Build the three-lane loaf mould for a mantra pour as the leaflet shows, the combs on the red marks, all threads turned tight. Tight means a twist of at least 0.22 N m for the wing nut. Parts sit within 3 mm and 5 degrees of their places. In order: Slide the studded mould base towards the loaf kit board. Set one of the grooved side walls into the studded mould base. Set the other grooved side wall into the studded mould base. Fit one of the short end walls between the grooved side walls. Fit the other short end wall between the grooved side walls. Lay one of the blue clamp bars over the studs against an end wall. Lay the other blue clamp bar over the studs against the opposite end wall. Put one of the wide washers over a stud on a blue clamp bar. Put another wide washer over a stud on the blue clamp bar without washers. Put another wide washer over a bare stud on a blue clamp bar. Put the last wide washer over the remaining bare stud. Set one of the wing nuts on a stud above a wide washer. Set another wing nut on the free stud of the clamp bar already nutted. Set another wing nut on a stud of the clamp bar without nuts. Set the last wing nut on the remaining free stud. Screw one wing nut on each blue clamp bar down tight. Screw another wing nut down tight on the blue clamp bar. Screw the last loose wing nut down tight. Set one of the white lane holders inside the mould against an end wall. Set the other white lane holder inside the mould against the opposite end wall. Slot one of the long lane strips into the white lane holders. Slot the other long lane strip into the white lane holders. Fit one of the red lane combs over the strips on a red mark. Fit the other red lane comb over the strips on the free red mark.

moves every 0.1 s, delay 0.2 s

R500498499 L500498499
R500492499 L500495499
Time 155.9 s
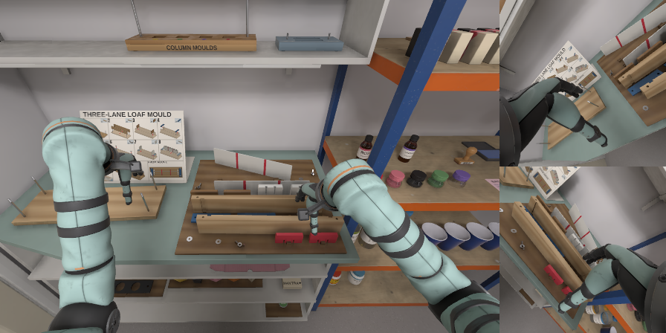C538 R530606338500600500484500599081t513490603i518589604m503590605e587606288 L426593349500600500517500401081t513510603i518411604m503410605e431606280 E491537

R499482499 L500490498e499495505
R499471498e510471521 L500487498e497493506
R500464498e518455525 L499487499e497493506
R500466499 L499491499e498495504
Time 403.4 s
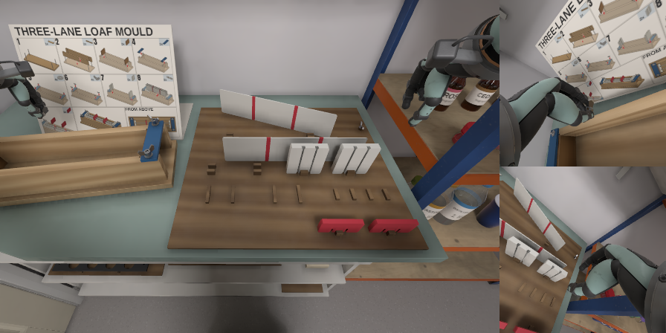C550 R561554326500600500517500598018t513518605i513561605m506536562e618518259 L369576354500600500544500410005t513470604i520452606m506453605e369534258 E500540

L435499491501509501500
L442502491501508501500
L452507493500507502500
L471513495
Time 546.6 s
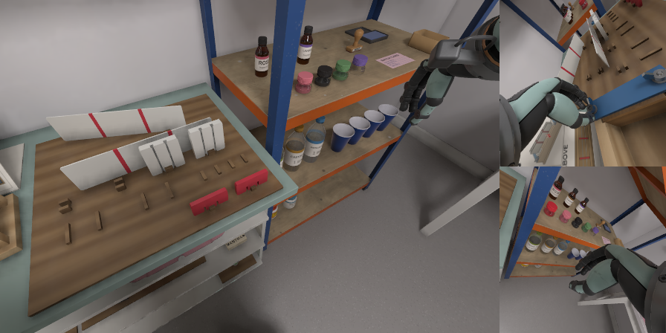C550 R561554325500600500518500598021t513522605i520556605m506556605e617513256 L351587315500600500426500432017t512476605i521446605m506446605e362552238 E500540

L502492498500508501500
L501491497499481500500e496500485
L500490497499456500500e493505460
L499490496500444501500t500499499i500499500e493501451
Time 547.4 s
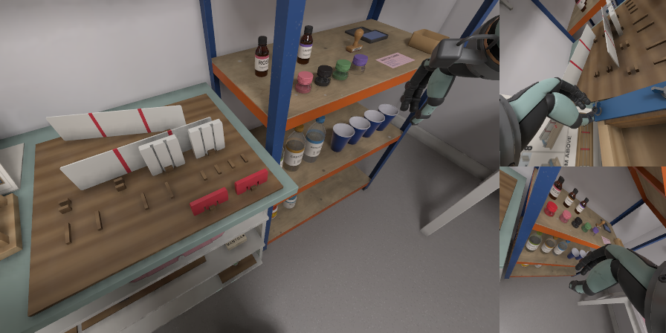C550 R561554325500600500518500598021t513522605i520556605m506556605e617513256 L351582315500600499477499403016t512475604i520446605m506446605e361551222 E500540

L502498498500441500500
L502497498501441500500
L501499498501441500500
L501499498500441501500
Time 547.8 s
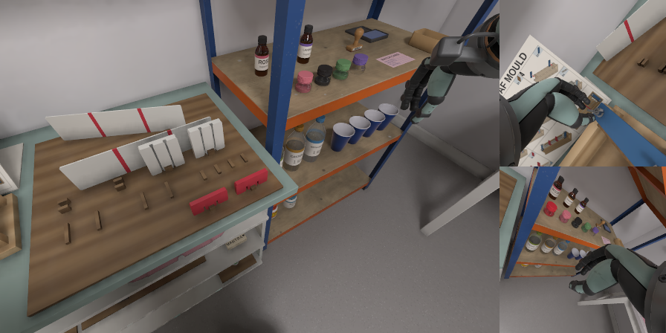C550 R561554325500600500518500598021t513522605i520556605m506556605e617512256 L351582314501600499561499420017t512475605i520446605m506446605e362538222 E500540

L501498498499441501500
L501497498499440500500
L501497499499441500500
L502498499500448501500
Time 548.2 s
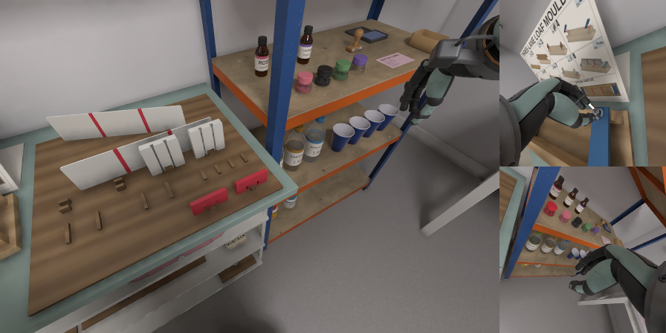C550 R561554325500600500518500598021t513522605i520556605m506556605e617512256 L352582314501600500600499497017t513475605i520446605m506446605e370521242 E500540

L502500499500458501500
L501505499500475500500
L500511499500491500500
L499509498
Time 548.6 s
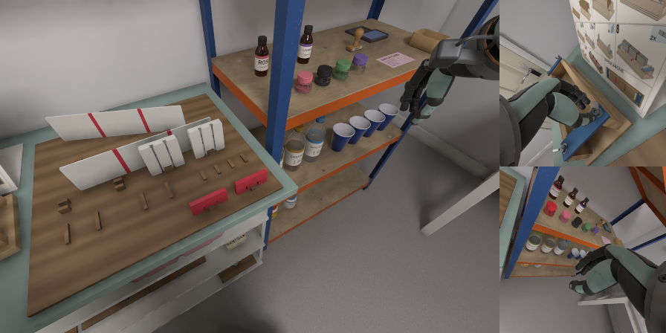C550 R561554325500600500518500598021t513522605i520556605m506556605e617512255 L352583314500600500580500559017t513475605i520446605m506446605e380515257 E500540

L500502498500500500500
hold
hold
L500498498500525500500e483505479
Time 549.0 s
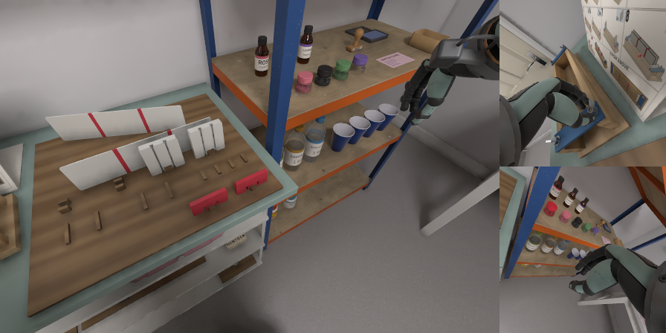C550 R561554325500600500518500598021t513522605i520556605m506556605e617512256 L352587314500600500575500566017t513475605i520446605m506446605e382516260 E500540

L499498498500550500500
L499498497501558500500
L499498498501558500500
L498499499501558500500
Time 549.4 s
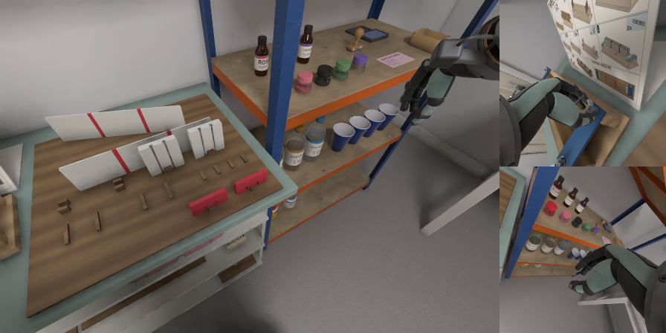C550 R561554325500600500518500598021t513522605i520556605m506556605e617512255 L352587313501600500599500512018t514476605i520445605m506446605e371520244 E500540

L499499500501559500500i500501500e480540449
L499498500500559500500t498499500
L499498500500559500500
L499499500501559500500i500502500
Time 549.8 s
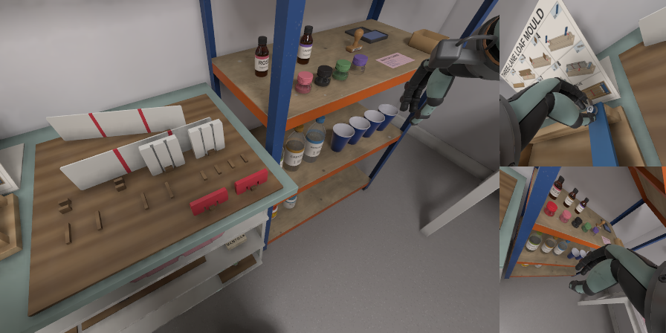C550 R561554325500600500518500598021t513522605i520556605m506556605e617512256 L352587314501600499572499430018t514476605i520445605m506446605e362537223 E500540

L499499500501559500500t498500499
L500499500500559500500
L501499501500558499500i500503500
L501498501500557499500t498500500
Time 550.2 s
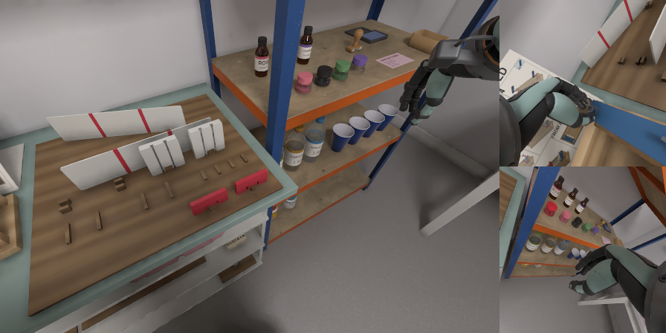C550 R561554325500600500518500598021t513522605i520556605m506556605e617512256 L351587315500600499501499400017t513475604i520445606m506446605e361547219 E500540

L501498500501555500500
L502497500501548500500i500502499
L503496500500540500500t499499500
L502495499500525501500
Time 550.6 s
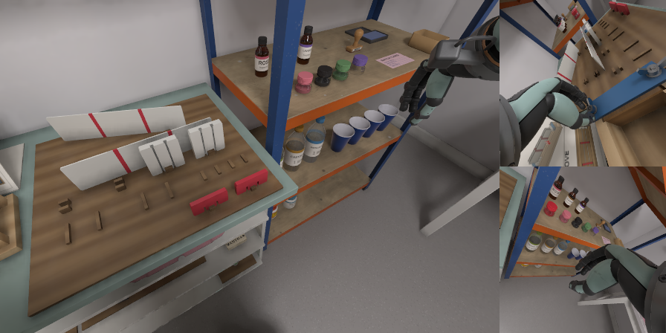C550 R561554325500600500518500598021t513522605i520556605m506556605e617512256 L351587315501600500421501439018t512476604i520446606m506446605e362552238 E500540

L501493499500508501500
L501491497500482501500e496503484
L501490497499456500500t499498500e493507458
L500490496500444500500t500499500i500499500e493504451
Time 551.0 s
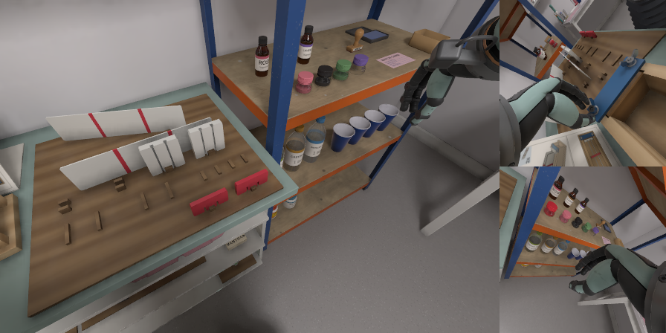C550 R561554325500600500518500598021t513522605i520556605m506556605e617512255 L352586315500600500411500454017t512476605i520447605m506446605e363552245 E500540

L499490496500442501500t501500500e496495454
Re499500502 L500492497500441501500e499490463
L501495498501441500500
L502497498501442500500
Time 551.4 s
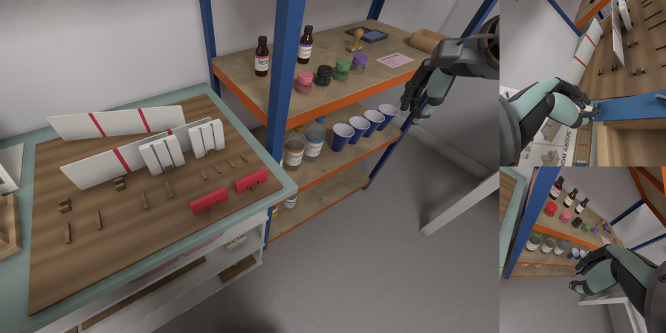C550 R561554325500600500518500598021t513522605i520556605m506556605e617512256 L351582315500600498475498403016t512475604i520447605m506446605e361553226 E500540

L502498498501442500500
L502498498501441500500
L502498498500441500500
L501498498500440500500
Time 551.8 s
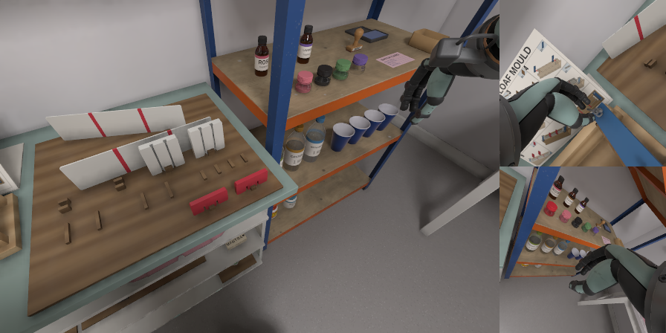C550 R561554325500600500518500598021t513522605i520556605m506556605e617512256 L352582314501600500560499420017t512475604i520446605m506446605e361543220 E500540

L501498499500440501500
L501498499499441501500
L501497498499441501500
L502497499499448501500
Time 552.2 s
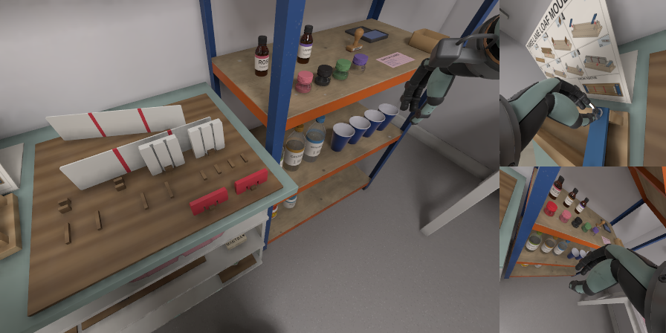C550 R561554325500600500518500598021t513522605i520556605m506556605e617512256 L352582314500600500600499508017t512475604i520446605m506446605e370521242 E500540

L502499500500458500500e529489540
L501505499500474500500
L500512498
L499509498
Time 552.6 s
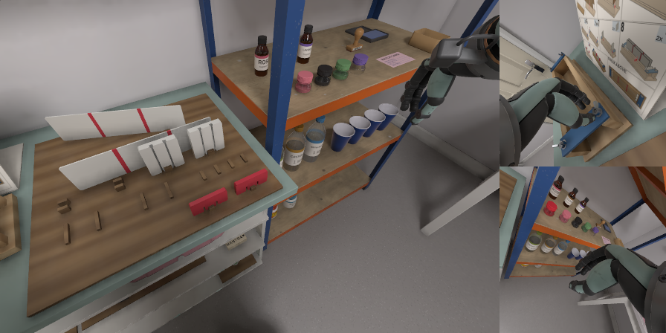C550 R561554325500600500518500598021t513522605i520556605m506556605e617512255 L353584314500600500576500564017t512475604i520446605m506446605e381515259 E500540

hold
hold
L501498499
L501498499501501500500
L500499498501520500500
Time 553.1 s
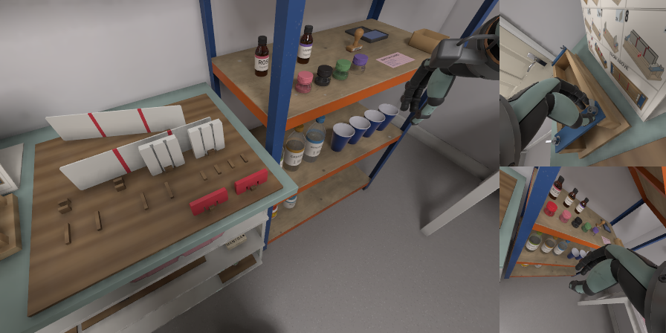C550 R561554325500600500518500598021t513522605i520556605m506556605e617512256 L353587314500600500576500565017t512475604i520446605m506446605e382516260 E500540

L498499497500544500500
L498498497500556499500
L499498498501558499500
L499499499501558500500
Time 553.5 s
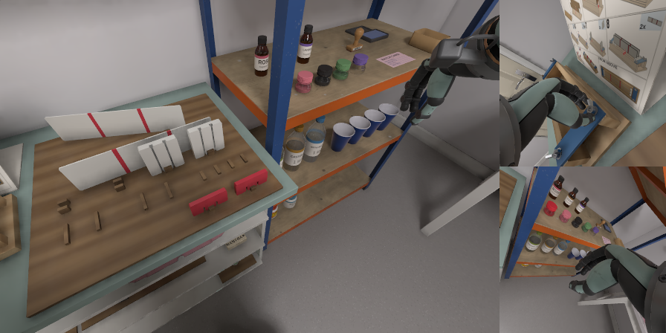C550 R561554325500600499518501598021t513522605i520556605m506556605e617512255 L352587313500600500593500537017t513476604i520446605m506446605e376517251 E500540

L499499500500558500500e479540451
L499499500500559500500e487537457
L499499500501559500500
L499498500501559500500t499499500
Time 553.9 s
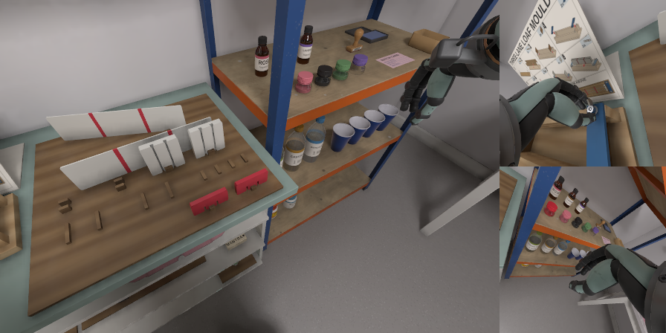C550 R561554325500600500518500598021t513522605i520556605m506556605e617512256 L352587314501600499587499451018t513476605i520445605m506446605e364532228 E500540

L500498500500559500500
L500499501500559500500t498499500
L500499501500558500500i500502500
Re500500501 L501498501501557500500e500510535
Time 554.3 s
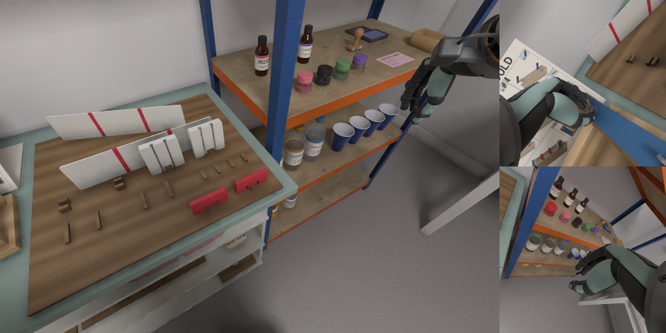C550 R561554325500600500518500598021t513522605i520556605m506556605e617512256 L351587314500600499517499401018t513476605i520445605m506446605e361545219 E500540

L502498500501555500500
L502498500500550500500
L501497499500543500500
L501496499500529501500
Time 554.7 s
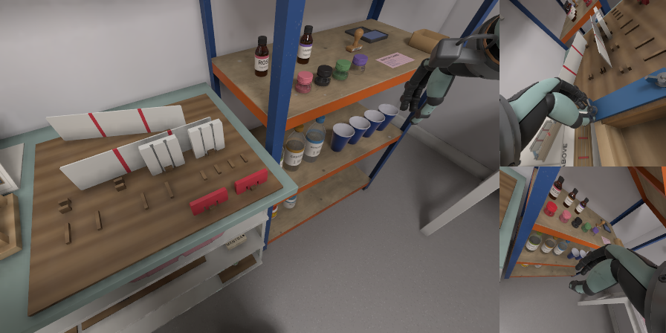C550 R561554325500600500518500598021t513522605i520556605m506556605e617512256 L352587315501600500429500429017t513476605i520446606m506446605e362551238 E500540

L501494499
L501492497499487501500t498498499i500499500e497501490
L500491496498461501500i500499500e493502463
L499490495499445501500e492502452
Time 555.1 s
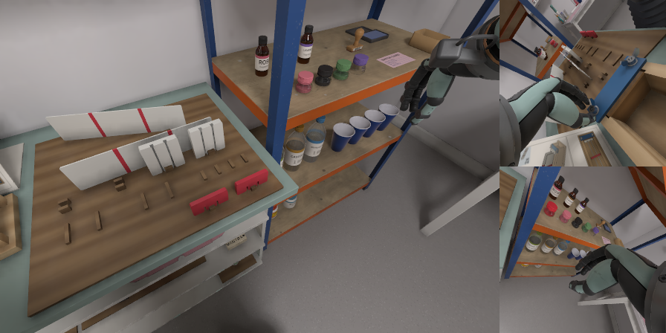C550 R561554325500600500518500598021t513522605i520556605m506556605e617512255 L352586316501600500411501454018t513477605i520447605m506446605e363553243 E500540

L499490496500441501500t501500500e495498453
L500492497501441501500e497493461
L501494498501442500500
L501496497501442500500
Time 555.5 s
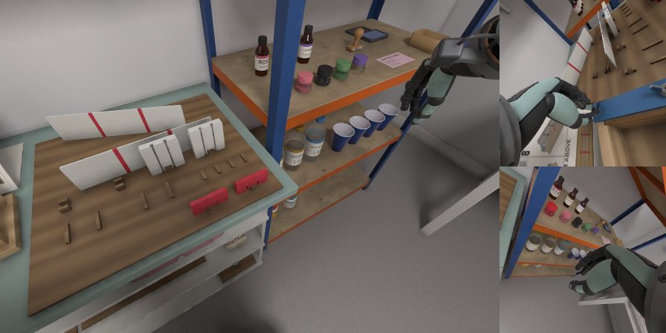C550 R561554325500600500518500598021t513522605i520556605m506556605e617512256 L351582315500600498472498404016t512474604i520446605m506446605e361551223 E500540

L501498497500442500500t500501500
L502498498500441500500
L502498499500441500500
L501498499500441501500
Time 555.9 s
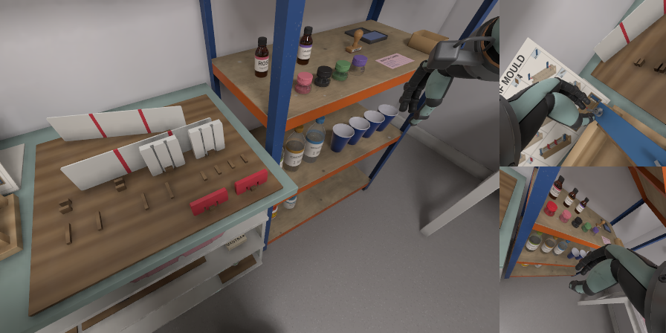C550 R561554325500600500518500598021t513522605i520556605m506556605e617513256 L352582314501600499557499418017t513475604i520446605m506446605e362540222 E500540

L501498498500441501500
L501497498500440501500
L501496499499440501500e534466557
L502497499499447501500
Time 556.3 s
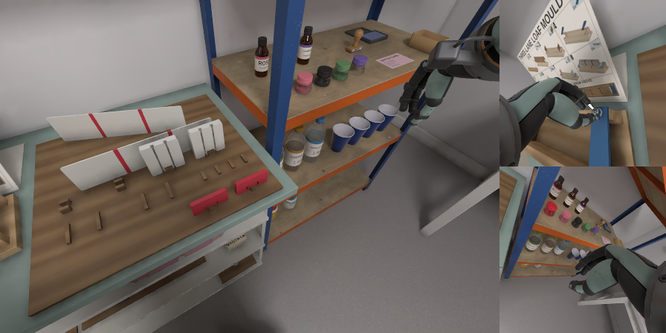C550 R561554325500600500518500598021t513522605i520556605m506556605e617512256 L352583314501600500598499481017t512476604i520446605m506446605e366526235 E500540

L502500499500456500500
L501504499500471500500
L500510499500488500500
L500510498
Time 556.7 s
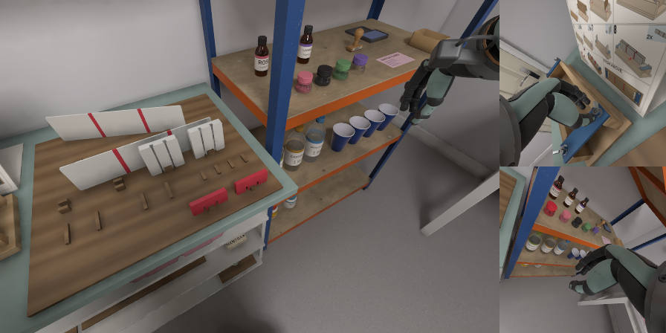C550 R561554325500600500518500598021t513522605i520556605m506556605e617512255 L353583314500600500579500561017t512476604i520446605m506446605e381515258 E500540

hold
hold
hold
L499498499500525500500
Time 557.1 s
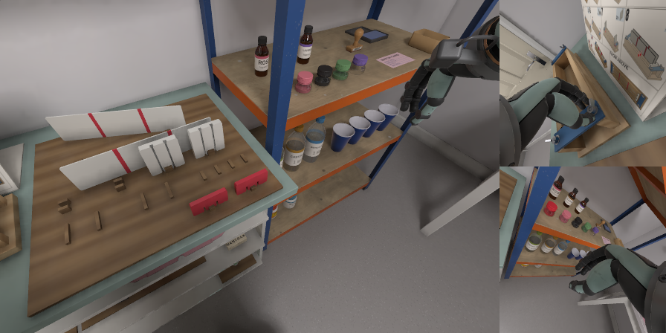C550 R561554325500600500518500598021t513522605i520556605m506556605e617512256 L353587314500600500575500566017t512476604i520446605m506446605e382516260 E500540

L498498498500550500500e469510457
L498498497500558500500
L498498498501558500500
L499499500501558500500i500501500
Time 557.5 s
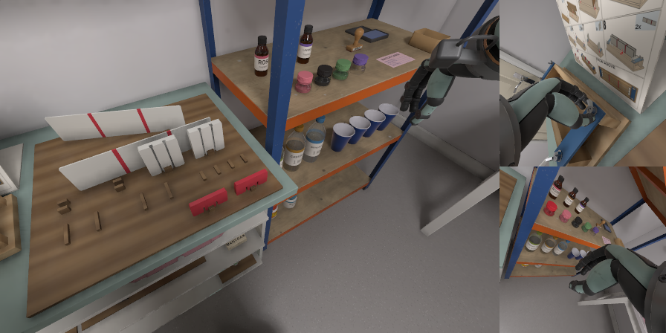C550 R561554325500600499518501598021t513522605i520556605m506556605e617512255 L352587313500600500594500533018t513476604i520445605m506446605e375518250 E500540

L499499500501559500500e481538451
L499499500500559500500t499498500
L499498500500559500500
L499498500500559500500i500502499
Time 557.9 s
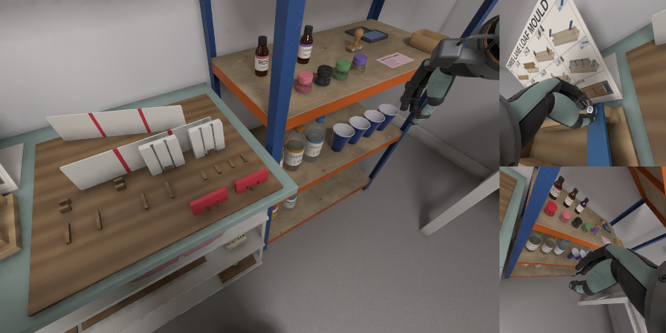C550 R561554325500600500518500598021t513522605i520556605m506556605e617512256 L352587314501600500585499447018t513476604i520445606m506446605e363532227 E500540

L499499500501558499500t499499500e497527496
R501499499 L500499501501558499500t498499500
L500499501500559499500
L501498501500557499500e500508538
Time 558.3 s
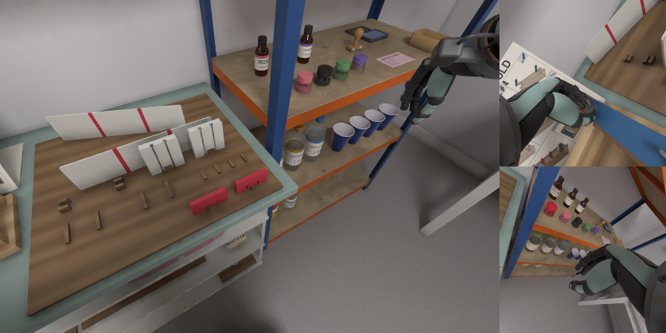C550 R561554325500600500518500598021t513522605i520556605m506556605e617512256 L351587314500600499512499401017t514476605i520445605m506446605e361545219 E500540

L502497501501554499500
L501497500501548500500i501502500
L501496499500540500500t498499499
L501495499499525501500i500501500
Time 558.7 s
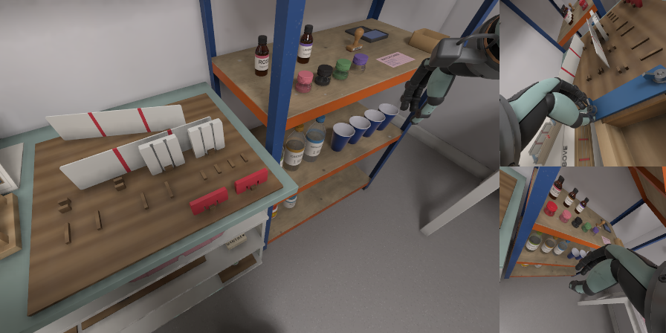C550 R561554325500600500518500598021t513522605i520556605m506556605e617512256 L351587315501600500426501432017t513476605i520446605m506446605e362552238 E500540

L501493499499508501500
L500491497499481500500t497498499i499500500e497502483
L500490496499456500500i500499500e492503459
L499489495500444501500e493501448
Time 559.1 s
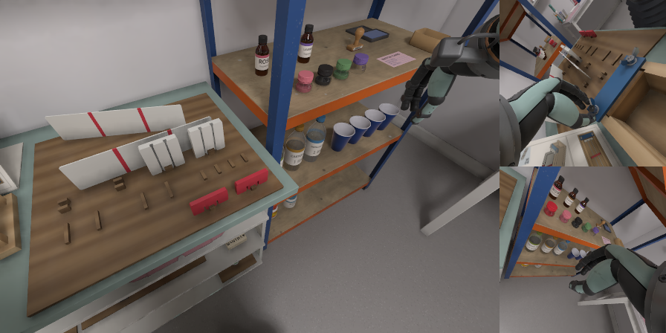C550 R562554325500600500518500598021t513522605i520556605m506556605e617512255 L352586316500600500410500457017t513477604i520447605m506446605e364552245 E500540

L499490496500441501500t501500500e496496453
Re499500502 L500492497501441500500t502501501e499490463
L501495498501442500500e500485475
L502497498501442500500
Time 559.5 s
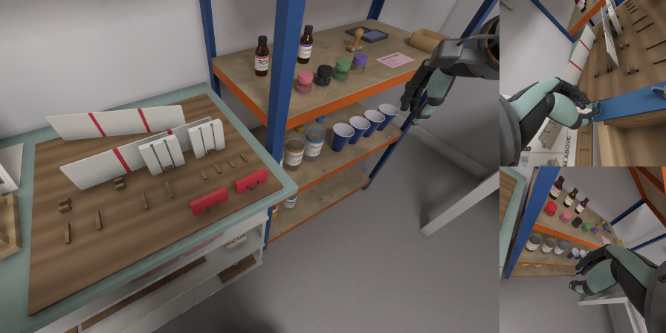C550 R562554325500600500518500598021t513522605i520556605m506556605e617512256 L351583315500600499476499403016t511475604i520446605m506446605e361551223 E500540

L502498498500441500500
L502499498500441500500
L501498499500441501500
L501498498500441501500
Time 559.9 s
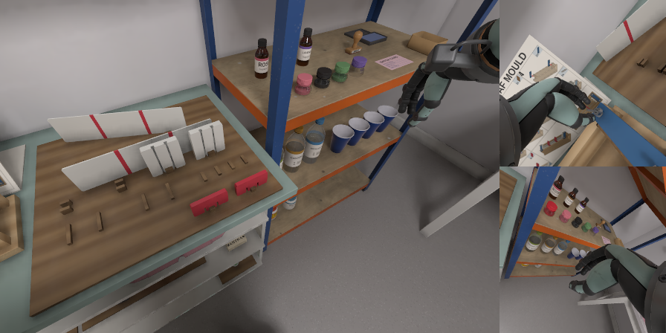C549 R562555326500600500518500598021t513522605i520556605m506556605e617513257 L351583315501600499551499414017t512476605i520446605m506446605e361544221 E500540

L501497498500441501500e521458549
L501497498500441501500
L502497499500441500500
L502497499500448500500
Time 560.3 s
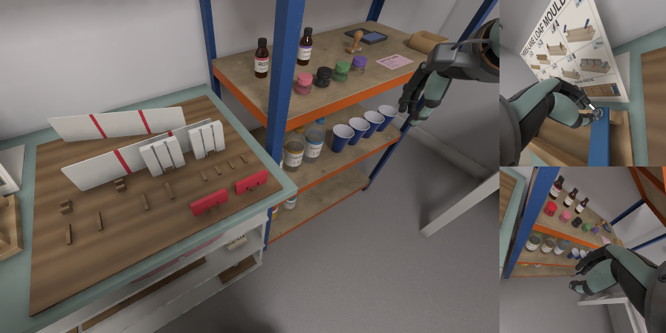C550 R561554325500600500518500598021t513522605i520556605m506556605e617513256 L352583314500600500600500497017t512476605i520446605m506446605e370521242 E500540

L502500499499458501500
L501505499500474500500e518500528
L500511499e505506513
L500509498500499500500e501505506
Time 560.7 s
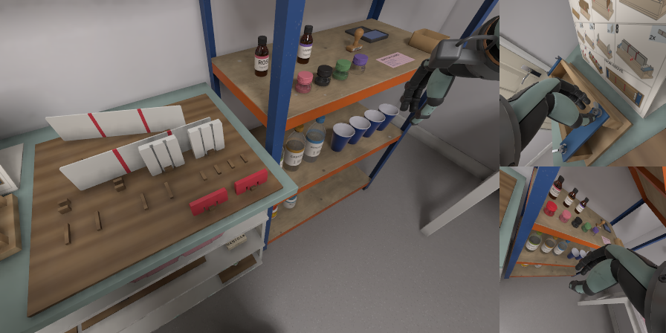C550 R561554325500600500518500598021t513522605i520556605m506556605e617513256 L352583314499600500578501563017t512476605i520446605m506446605e382515259 E500540

L500502498
hold
hold
L500498499500525500500
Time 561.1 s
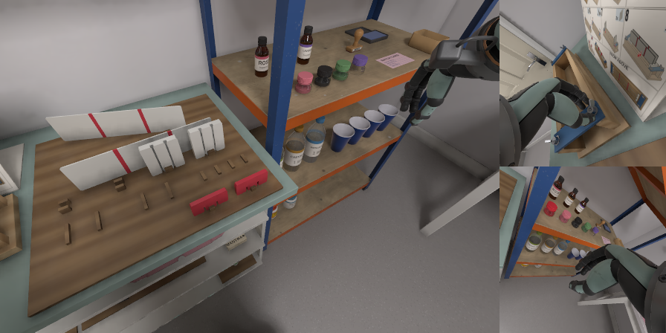C550 R561554325500600500518500598021t513522605i520556605m506556605e617513256 L353587314500600500576500565017t512476605i520446605m506446605e382516260 E500540

L499498498500550499500
L498498498501558499500
L498499499501558500500
L499499499500558500500
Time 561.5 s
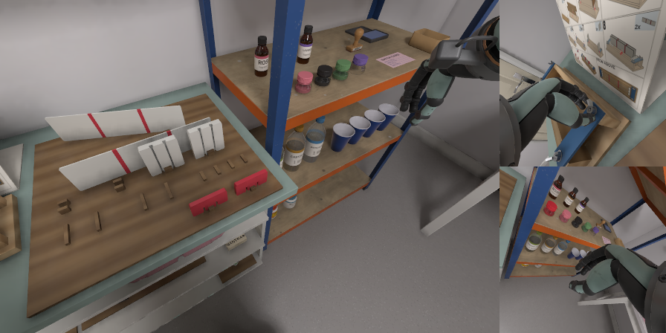C550 R561554325500600499518501598021t513522605i520556605m506556605e617512255 L352587313500600499594500533017t512476605i520445605m506446605e375517250 E500540

L499499500500559500500e480540451
L499499501501559500500
L499498500501558500500i500501500
L499498500500558500500
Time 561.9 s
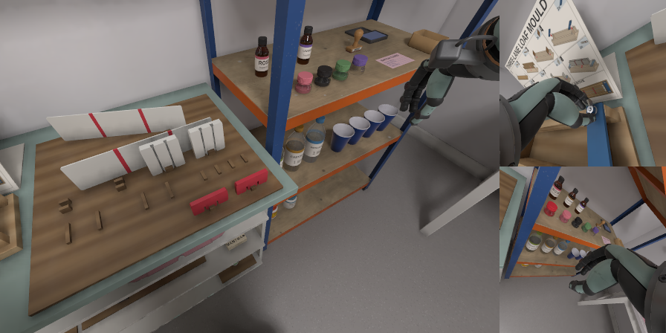C550 R562554325500600500518500598021t513522605i520556605m506556605e617513256 L352587314501600499578499438018t513476605i520445605m506446605e362536223 E500540

L499499500500559500500i500501500
L500499501501559500500t499499499i500502500
L501499501501559500500
L501499500500557500500t498498499e500509537
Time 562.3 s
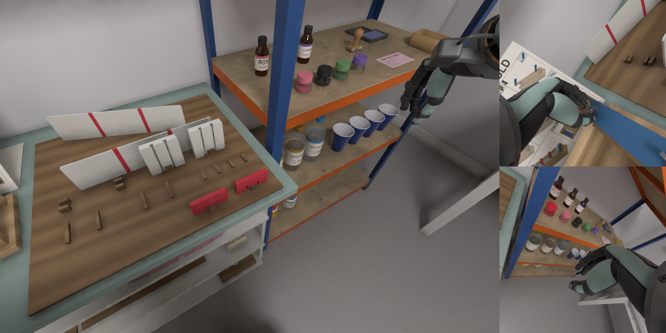C550 R561554325500600500518500598021t513522605i520556605m506556605e617513256 L351587315500600499502499400018t514476605i520445605m506446605e361547221 E500540

L501498500500555500500i499501500
L501497500500549500500
L501496499500540501500
L501495498500525501500i500499500
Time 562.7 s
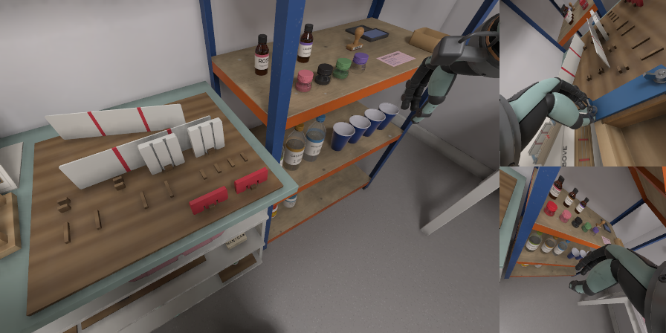C550 R561553325500600500518500598021t513522605i520556605m506556605e617512256 L352587315501600500426501432017t514476604i520447606m506446605e362551238 E500540

L500492498t497498500
L500490497498482501500i501499500e497499486
L499490496498456501500t497497500e493504459
L498489494499444501500e493501450
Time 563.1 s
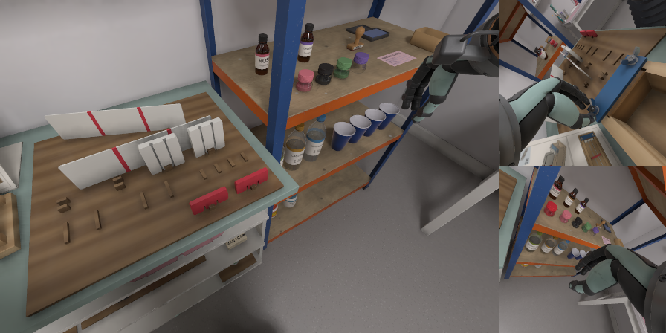C550 R562553325500600500518500598021t513522605i520556605m506556605e617512255 L352585316501600501412501453018t513477605i519446606m506446605e363552242 E500540

L499490495500441500500t500499500e496495452
Re499500502 L500492498501441500500t501501500e499489463
L501495499501442501500e500484476
L502497498500442501500t501501500
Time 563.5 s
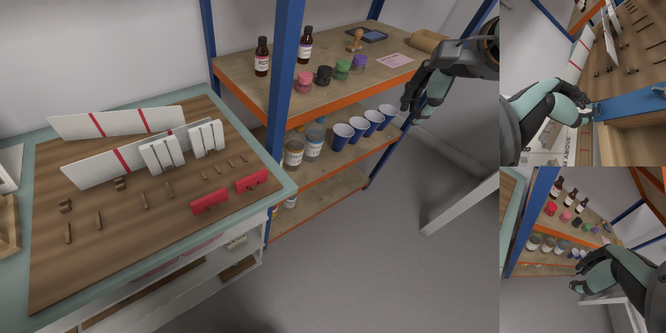C550 R562554325500600500518500598021t513522605i520556605m506556605e617513256 L351583315500600499465499406016t511474604i520446606m506446605e361553226 E500540

L502497497501441500500
L502498498501441500500
L501498499501441500500
L501498499500441500500e515457543
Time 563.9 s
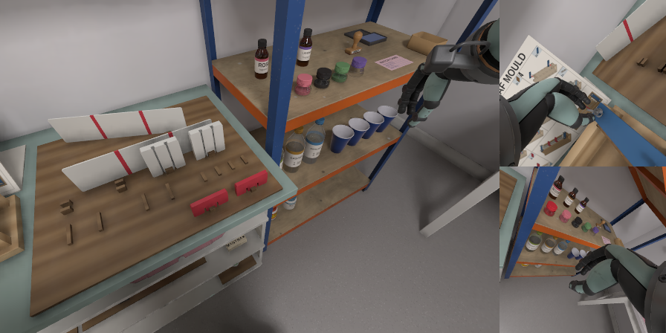C549 R562555326500600500518501598021t513522605i520556605m506556605e617513257 L351583315500600499551499414017t512475604i520446606m506446605e361544221 E500540

L501498498499441501500
L502497499499441501500
L502496499500441501500e535467557
L502497498500448501500
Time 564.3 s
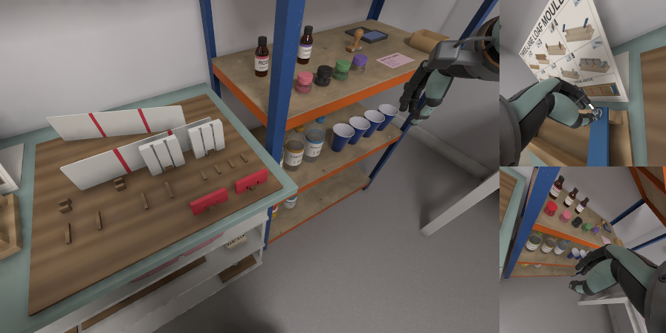C550 R561554325500600500518500598021t513522605i520556605m506556605e617512256 L352583314501600500600499496017t512475604i520446606m506446605e371520243 E500540

L502500499500458500500
L501506499500474500500
L500511499
L499509499
